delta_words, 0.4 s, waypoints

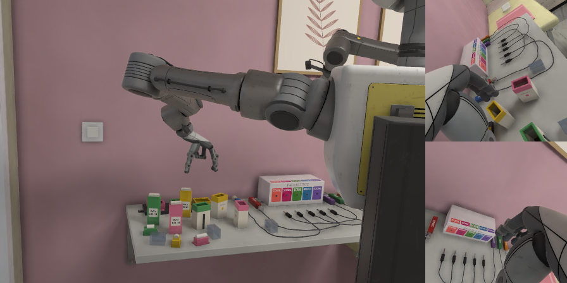R 391 107 1336, 0 100 0, 13 0 99, 104, tips 9 -10 133, 25 112 135, 7 113 135, -11 113 131. L -27 335 1346, 1 100 0, -86 1 -51, 95, tips 10 4 134, 26 -107 136, 6 -108 135, -11 -44 71. Camera 563, 1 17 99, 100 -5 0

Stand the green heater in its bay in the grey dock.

R right 0 tipaway 0 L right 2 down 20 near 3 cw 16 close 31t503483500i500516500m500517500r500500500
